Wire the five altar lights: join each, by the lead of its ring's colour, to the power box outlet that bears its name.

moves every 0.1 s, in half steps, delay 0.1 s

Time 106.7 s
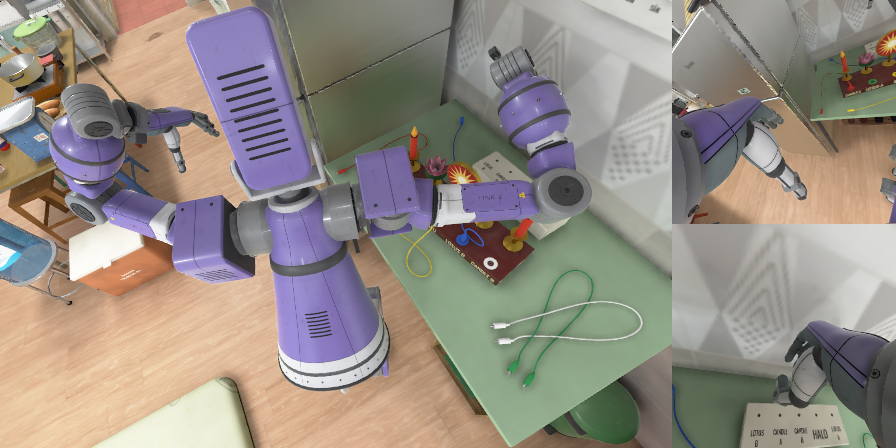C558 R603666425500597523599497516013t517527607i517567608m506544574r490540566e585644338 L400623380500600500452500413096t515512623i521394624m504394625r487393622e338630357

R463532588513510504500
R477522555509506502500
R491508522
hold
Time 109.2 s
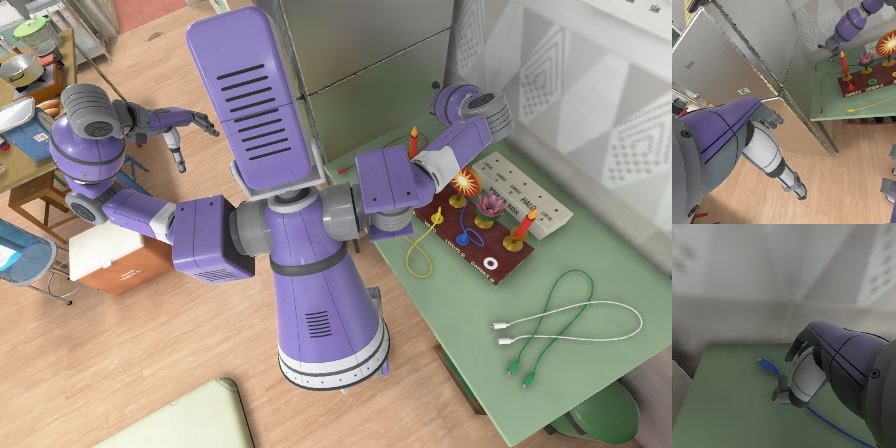C558 R580722477499592539600500501013t517527607i517567608m506544574r490540566e567641393 L400623380500600500452500413096t515512623i521394624m504394625r487393622e338630357

R517508537
R516526539e462514539
R513542528e463520531
R508542515501500499500e471524525
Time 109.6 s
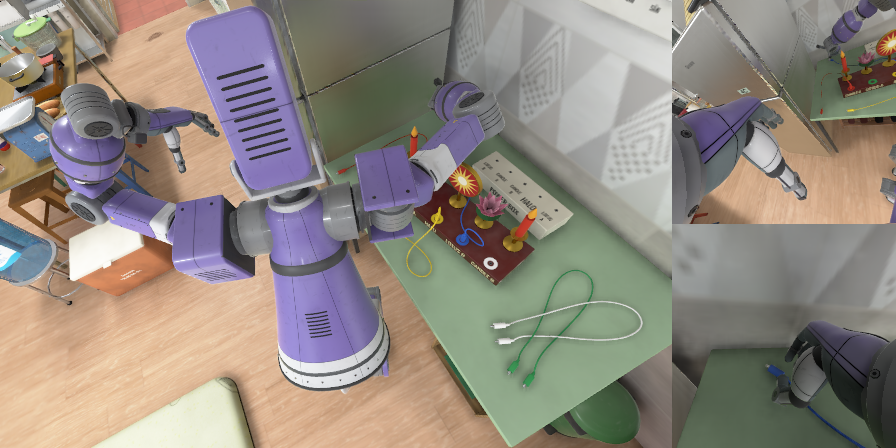C558 R582723482499592539600500501013t517527607i517567608m506544574r490540566e562643398 L400623380500600500452500413096t515512623i521394624m504394625r487393622e338630357

R503532503e482514514
R500518500
hold
hold
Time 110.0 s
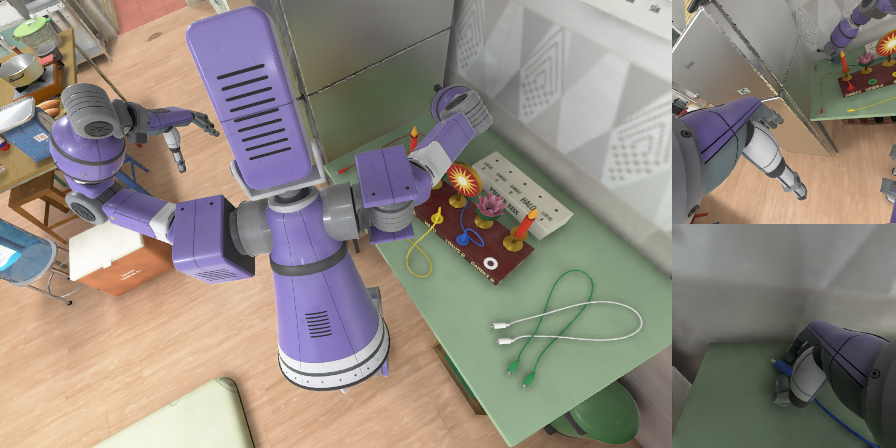C558 R584731484500592539600500502013t517527607i517567608m506544574r490540566e557646402 L400623380500600500452500413096t515512623i521394624m504394625r487393622e338630357

hold
R500502500t501505500i501495500
R500504500
Ri500495500
Rt500502500i500495500
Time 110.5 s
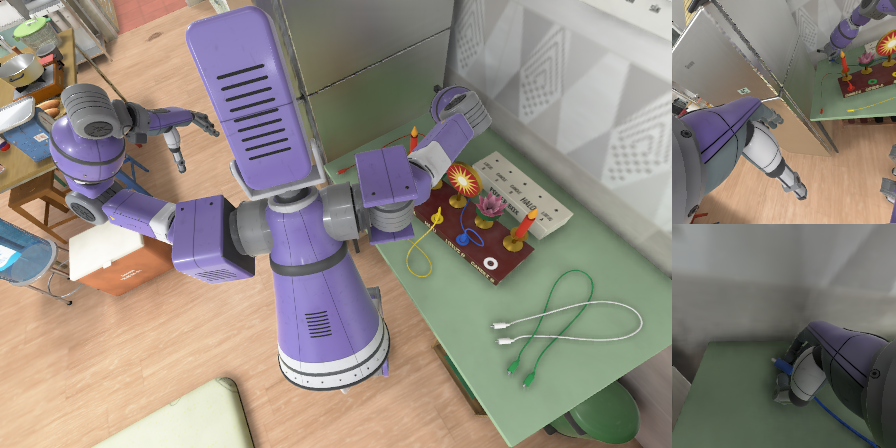C558 R584732484500592539600500502008t518530607i518563608m506544574r490540566e557647402 L400623380500600500452500413096t515512623i521394624m504394625r487393622e338630357

Ri500495500
Rt500501500i501495500
Ri500499500
Rt500504497i501495497m500500499r500500498
